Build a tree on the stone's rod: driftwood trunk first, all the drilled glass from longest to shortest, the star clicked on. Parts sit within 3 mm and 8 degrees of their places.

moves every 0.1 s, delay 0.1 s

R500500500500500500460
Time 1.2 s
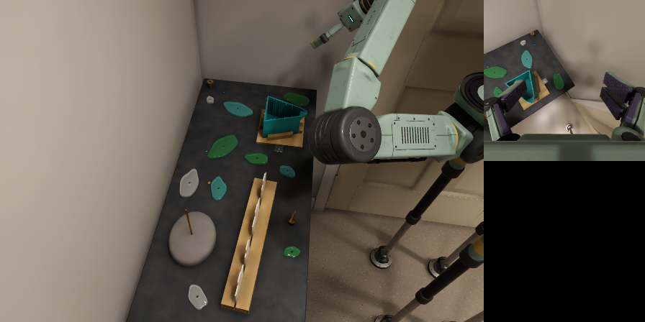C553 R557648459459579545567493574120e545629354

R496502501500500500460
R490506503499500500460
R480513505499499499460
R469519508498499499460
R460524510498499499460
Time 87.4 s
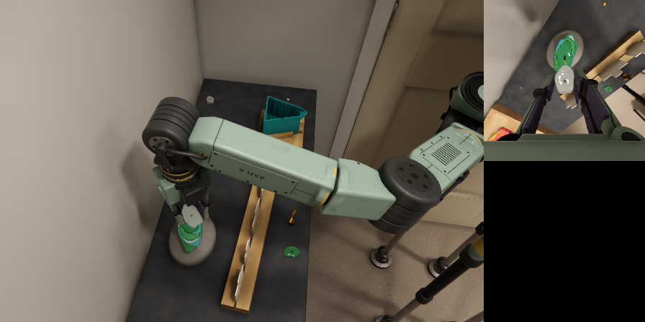C553 R475669340500600500586500552033e562631326

R491506515
R494508510
R497509504
R499509500
R500507500
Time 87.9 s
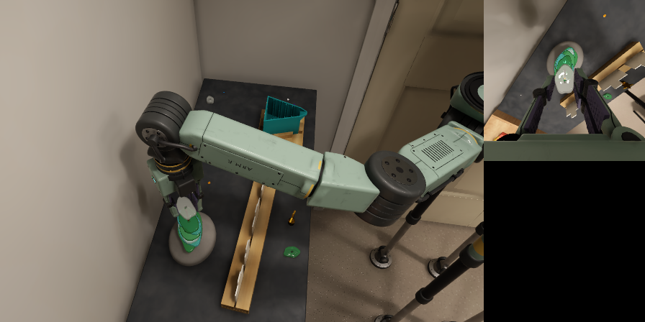C553 R472672346500600500586500552033e558632330

R500504500
hold
hold
R500505500
R500511500
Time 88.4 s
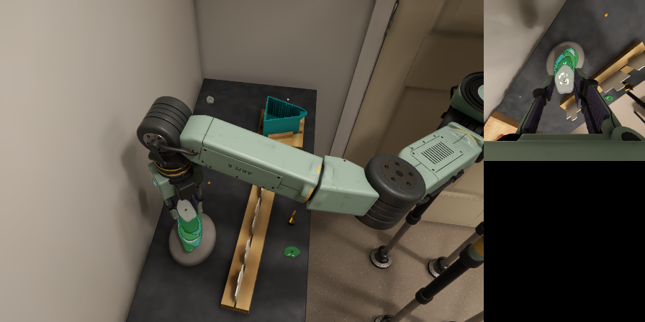C553 R472675346500600500586500552033e558634329

R500517500
R500520500
R501517500
R500511500500500500517
R500505500
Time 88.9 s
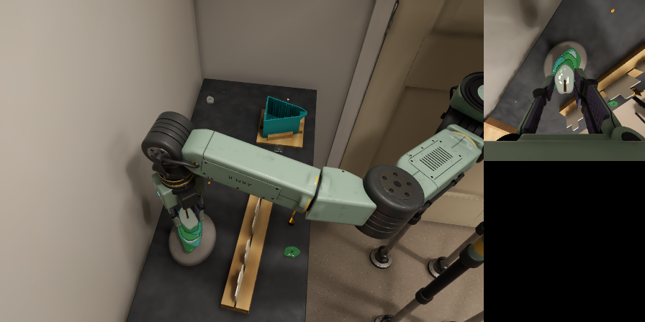C553 R472683346500600500586500552034e559638327

hold
hold
hold
hold
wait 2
R500492500
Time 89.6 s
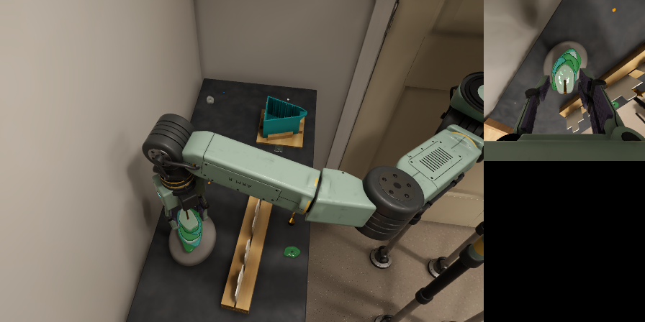C553 R472684346500600500586500552051e559638327

R500483501
R502469502
R505460506500499501497
R516463517501496503500
R527476530502494505500
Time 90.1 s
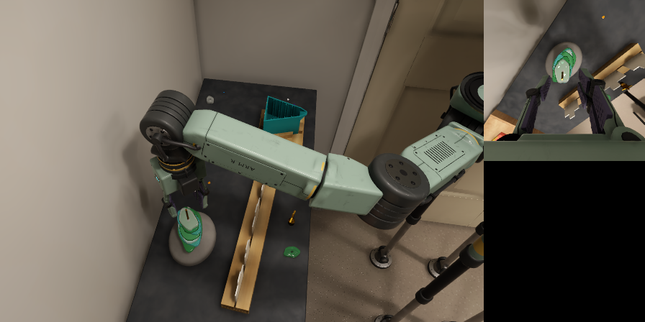C553 R475668350498600501584502554048e561630327

R533488537502493505500
R536496542503492506500
R537501542503492506500
R538502541504492506500e520500484
R539505540504492506500e518501486
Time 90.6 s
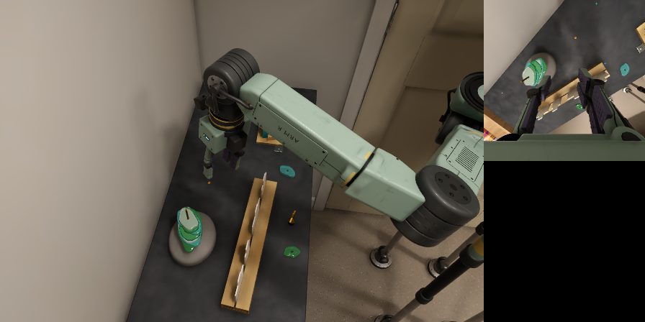C553 R494665371485599503575509565048e573627317

R540511539504491506500
R539517535504491506500
R539522532504491507500
R538529528504491507500
R537535524504491507500
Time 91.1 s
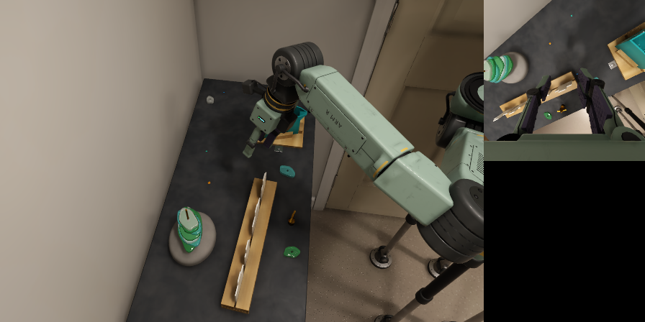C553 R512673388473596505563514576048e581627313

R533538518504492506500
R531539514503493505500
R525534510502494504500
R520529507502495504500
R514520505502497503500
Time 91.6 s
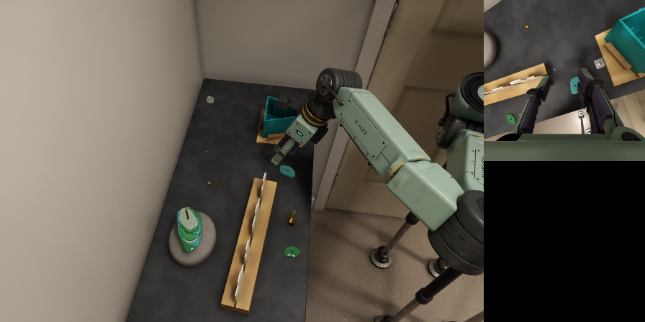C553 R529694396461592505550517585048e585630309

R509512503502498501500
R505506501501499500500
hold
R500500500
hold
hold
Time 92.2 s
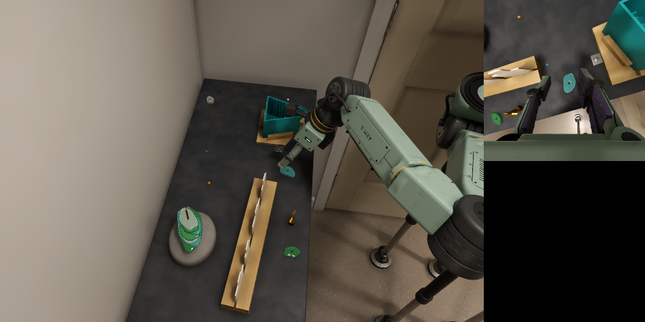C553 R531697397460591506548516586048e585631308

R500502500499500497500
R500505500499500494500
R501509500499500489500
R501511500498500486500
R501513500497500483500
